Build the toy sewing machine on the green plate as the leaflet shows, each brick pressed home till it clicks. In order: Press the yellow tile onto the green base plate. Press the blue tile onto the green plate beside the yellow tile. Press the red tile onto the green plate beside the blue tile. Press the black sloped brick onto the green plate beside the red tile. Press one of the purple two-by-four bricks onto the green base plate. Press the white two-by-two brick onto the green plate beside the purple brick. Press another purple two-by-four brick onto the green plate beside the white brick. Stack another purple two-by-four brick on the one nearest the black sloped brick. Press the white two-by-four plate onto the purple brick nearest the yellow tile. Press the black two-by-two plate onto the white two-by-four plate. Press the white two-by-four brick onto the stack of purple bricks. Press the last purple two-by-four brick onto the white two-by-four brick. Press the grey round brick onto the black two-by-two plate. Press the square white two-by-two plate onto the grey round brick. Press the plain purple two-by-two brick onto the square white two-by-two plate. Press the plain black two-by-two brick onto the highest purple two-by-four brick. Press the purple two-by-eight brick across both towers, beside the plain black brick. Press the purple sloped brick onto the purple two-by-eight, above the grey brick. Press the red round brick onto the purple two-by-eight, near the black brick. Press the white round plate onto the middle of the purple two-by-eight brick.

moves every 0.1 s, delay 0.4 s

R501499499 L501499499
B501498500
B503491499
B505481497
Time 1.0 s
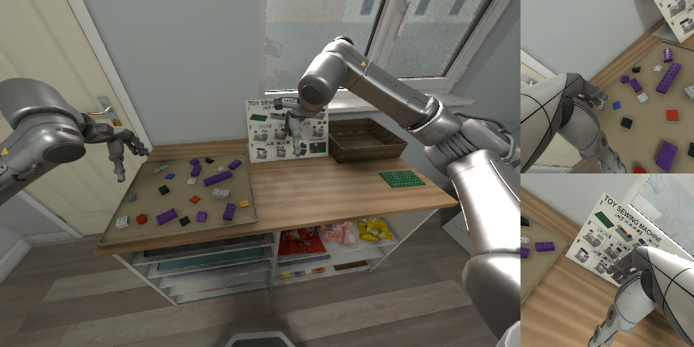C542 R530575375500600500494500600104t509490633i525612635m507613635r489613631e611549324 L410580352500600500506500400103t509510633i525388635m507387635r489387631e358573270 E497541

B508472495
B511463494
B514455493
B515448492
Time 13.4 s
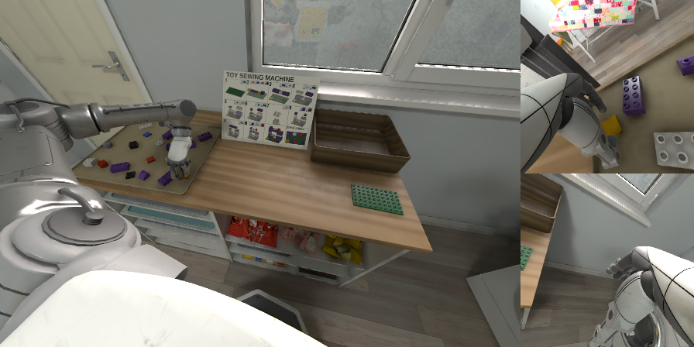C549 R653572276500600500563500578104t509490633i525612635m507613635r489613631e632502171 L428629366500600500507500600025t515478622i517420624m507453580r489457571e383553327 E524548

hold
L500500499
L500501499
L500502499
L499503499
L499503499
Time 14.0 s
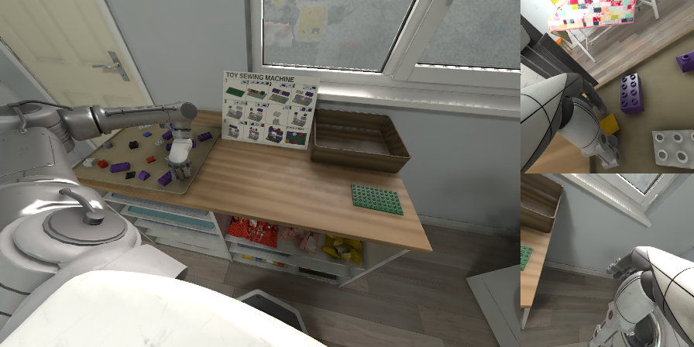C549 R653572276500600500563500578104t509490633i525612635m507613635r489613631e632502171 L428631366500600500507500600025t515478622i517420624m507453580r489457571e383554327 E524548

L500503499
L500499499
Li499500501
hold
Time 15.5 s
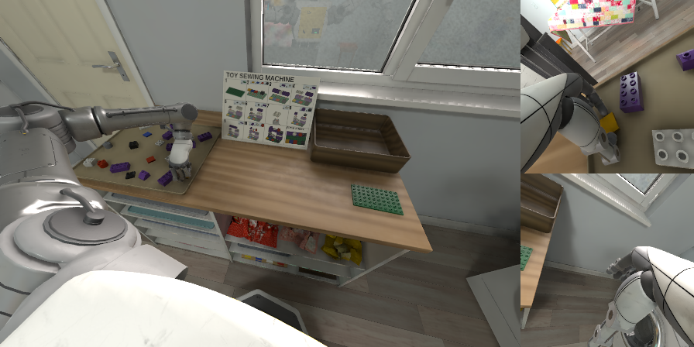C549 R653572276500600500563500578104t509490633i525612635m507613635r489613631e632502171 L428632366500600500507500600018t516474622i518425624m507453580r489457571e383554327 E524548

Lt500496499i501505498m500500497r500500497
Lm500500496
Lt500495499r500500497
L499500500t500495499m500500497r500500497
Lm500500497
Lt500495499m500500497r500499498
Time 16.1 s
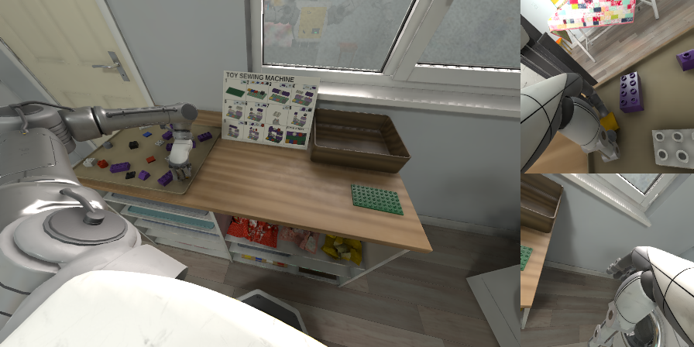C549 R653572276500600500563500578104t509490633i525612635m507613635r489613631e632502171 L428631366500600500507500600013t516471622i518429623m507453578r489457569e383554327 E524548

hold
L500496499
L500487499
L507479498
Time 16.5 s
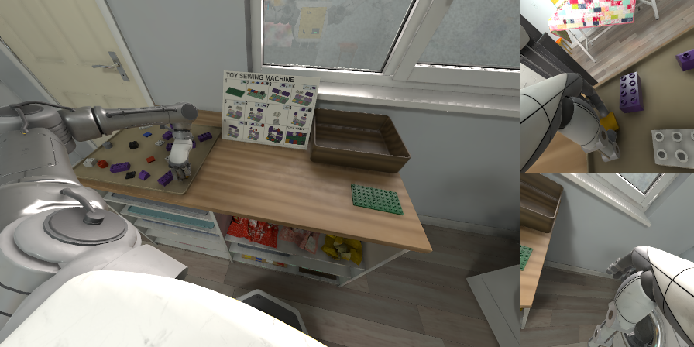C549 R653572276500600500563500578104t509490633i525612635m507613635r489613631e632502171 L428631366500600500507500600013t516470622i518429623m507453574r489456566e383554327 E524548

L523475496t500494498i500506498m500499499r500499498
L539477494500501500500t501493498i501507498m500499498
L549483492500502500500
L554489490500502500500t500492498i501508497m500500497r500499497
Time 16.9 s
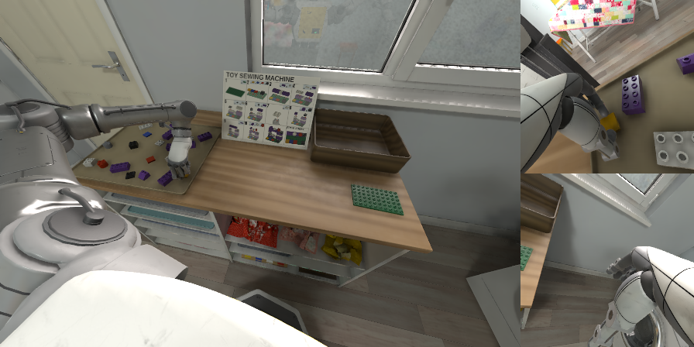C549 R653572276500600500563500578104t509490633i525612635m507613635r489613631e632502171 L428628366500600500507500600012t516470622i518429623m507453573r489456565e383553327 E524548

L554494488500502500500
L554497487500502500500e530514523
L554498487500502499500t500492498m500499498e533513523
L555499486500502499500t500492498r500500499e535515522
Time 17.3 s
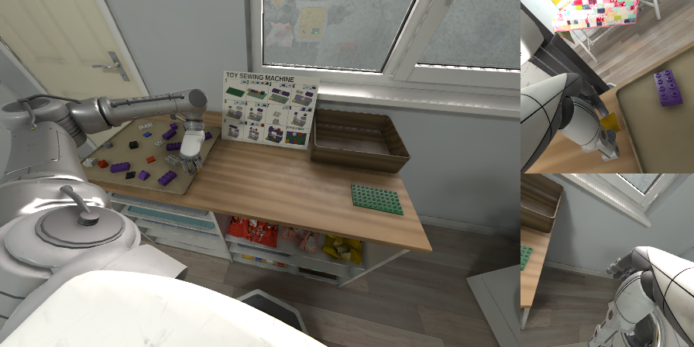C549 R653572276500600500563500578104t509490633i525612635m507613635r489613631e632502171 L445620363500600501508499600013t516470622i518429624m507452571r489455563e387553331 E524548

L554500486499502499500t500492497e537515521
L554500486499502499500t500492497
L554500486500502499500t500492497
L554500486500502499500t500492498
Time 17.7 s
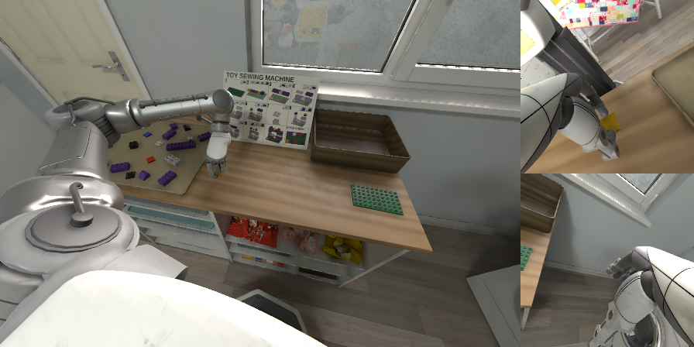C549 R653572276500600500563500578104t509490633i525612635m507613635r489613631e632502171 L468619358499600501512499599013t516470622i518429624m507451568r489454561e399559341 E524548

L553500486500502499500t500492498
L553500486500502499500t500492498
L554501487500502499500t500492498
L554500487500502499500t500492498e552506508
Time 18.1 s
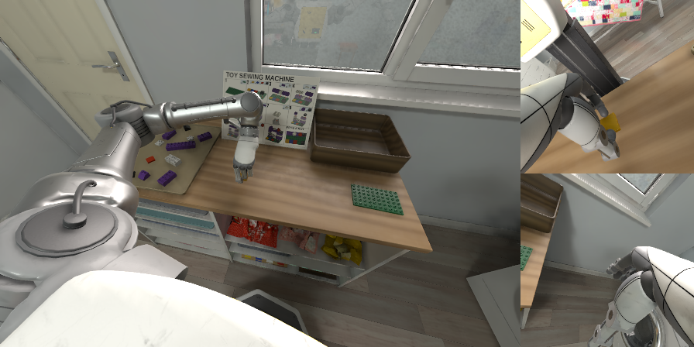C549 R653572276500600500563500578104t509490633i525612635m507613635r489613631e632502171 L491619352499600500515500599013t516470622i518429624m507451568r489454560e415565349 E524548

L554500487501502499500t500492498e554502506
L553500487501502499500t500492497
L553500488500502499500t500492497
L553499489500502499500t500492498
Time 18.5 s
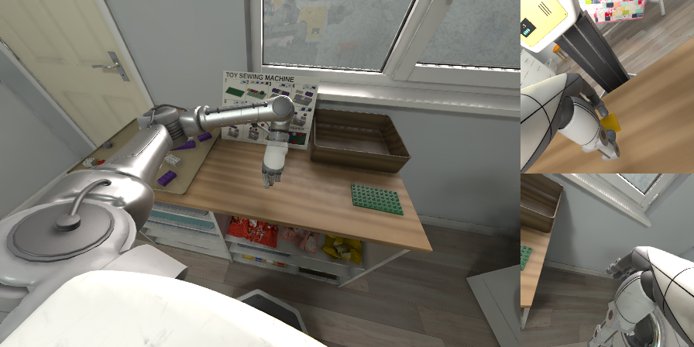C549 R653572276500600500563500578104t509490633i525612635m507613635r489613631e632502171 L514619347499600500518500598013t516470622i518429624m507451568r489454560e436570354 E524548

L553499489500502499500t500492498e556486496
L554499489501502499500t500492498e556482493
L554498491501502499500t500492498e557489487
L553498491500502499500t500492498e558494482
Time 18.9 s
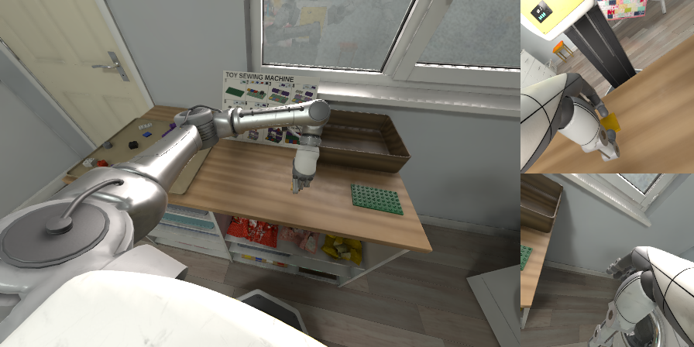C549 R652572276500600500563500578104t509490633i525612635m507613635r489613631e631502171 L537620342499600500521500598013t516470622i518429624m507451568r489454560e458571356 E524548

L553498492500502499500t500492498
L550499492t500492497e556490474
L544501493t500492497e551486473
L536505495t500492497e544488473
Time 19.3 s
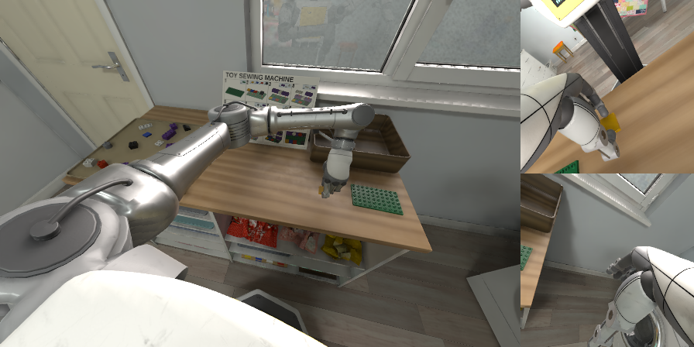C549 R652572276500600500563500578104t509490633i525612635m507613635r489613631e631502171 L560620338499600500524501597013t516470622i518429624m507451568r489454560e482566352 E524548

L528509496t500492498
L518511498t500492498
L508511499t500492498
L502508500t500492498
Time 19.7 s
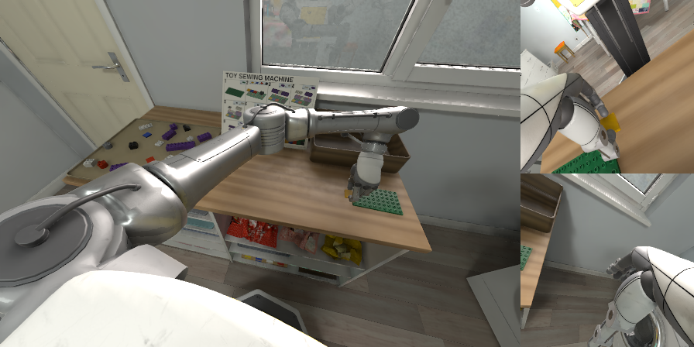C549 R652572276500600500563500578104t509490633i525612635m507613635r489613631e631502171 L580620334498600499525501597013t516470622i518429624m507451568r489454560e505562342 E524548

L499503500501500499500t500492498
Lt500492498
Lt500492497
Lt500492497
